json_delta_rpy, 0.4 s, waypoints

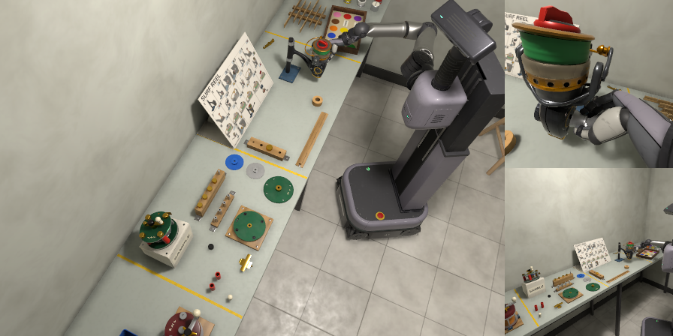R 385 -397 119, 40 49 -77, 80 -61 2, 19, tips 13 23 105, 21 54 106, 5 54 106, -8 36 47. Base. Camera 829 962 1515, -4 -50 -87, -100 8 0

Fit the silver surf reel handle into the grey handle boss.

{"arm": {"position": {"x": 0.0, "y": 2.9, "z": 0.4}, "rotation": {"roll": 0.1, "pitch": -0.1, "yaw": 0.2}, "grip": 0.42, "thumb": {"thumb_x": 0.7, "thumb_y": -9.2, "thumb_z": 0.0}, "index": {"index_x": -0.8, "index_y": 9.8, "index_z": -0.6}, "middle": {"middle_x": 0.0, "middle_y": 10.5, "middle_z": -1.2}, "ring": {"ring_x": 0.0, "ring_y": -1.0, "ring_z": 4.0}}, "base": {"forward": 0.0, "left": 0.2, "turn_left": 0.0}}
